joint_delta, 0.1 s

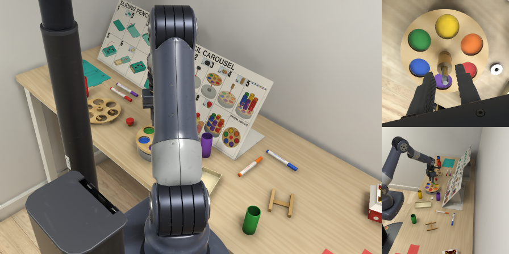R joints -52 45 81 -1 54 0, 365 385 123, 0 -1 -100, 79 -62 1, 30. Torso joints 538. Base. Camera -310 -324 907, 59 50 -63, 69 -72 7

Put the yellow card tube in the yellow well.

R504433540500528495500 B500500500
